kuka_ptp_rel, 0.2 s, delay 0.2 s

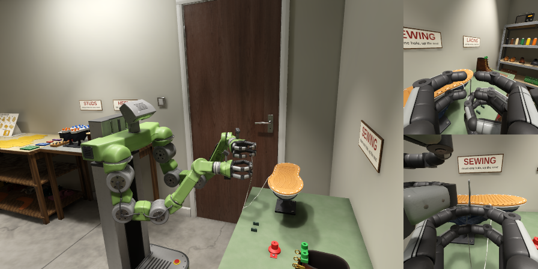R joints -28 -1 69 74 -8 -64 122, 667 15 1001, 99 14 0, 14 -99 0, 0, tips 18 -7 130, 18 5 131, -18 6 130, -18 -6 130. L joints 4 18 62 72 82 -87 92, 645 36 1076, 66 -75 0, -75 -66 0, 12, tips 19 14 131, 18 -14 130, -18 -14 131, -18 14 130. Torso joints 393. Base. Camera 890 -1037 1444, -40 89 -24, 92 40 -5

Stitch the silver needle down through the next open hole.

L: PTP_REL {A1 -0.26, A2 0.28, A3 -0.18, A4 -0.25, A5 -0.31, A6 0.24, A7 -0.15}
L: GRIP(11.7)
